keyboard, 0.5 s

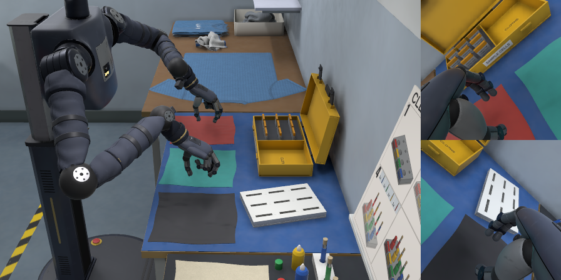R -42 827 1307, 0 100 0, 100 0 3, 46, tips 15 16 124, 24 77 125, 6 77 125, -10 40 66, -21 39 60. L -25 837 1699, 0 100 0, -100 0 10, 46, tips 15 -16 125, 24 -77 125, 6 -77 126, -10 -40 66, -21 -39 59. Base. Camera 946, -1 48 88, 100 1 0

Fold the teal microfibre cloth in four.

R> a15 f43 w90 q1 x1 L> a15 f35 s54 e5
